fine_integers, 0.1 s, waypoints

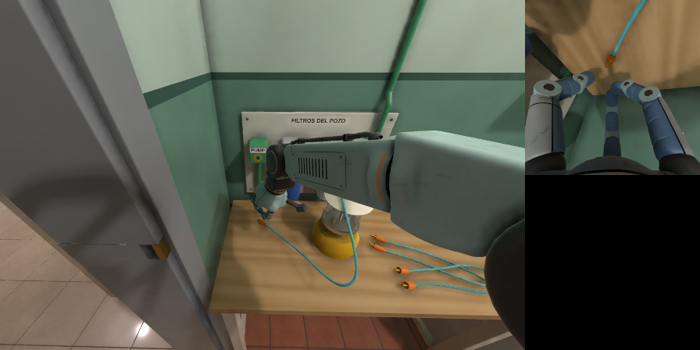R 515 223 99, 28 21 -94, -63 78 -2, 18, tips 0 -35 147, 5 3 144, -9 4 147. Base. Camera 111 213 523, 82 3 -57, 4 -100 0
51460,22335,9887,-9327,26334,1429,1817,0,-3531,14681,525,281,14425,-905,423,14693,0,0,0

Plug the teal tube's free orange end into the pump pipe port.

51442,22681,7264,-9379,26297,1455,1705,0,-3450,14613,414,246,14369,-868,433,14688,-22,10,0
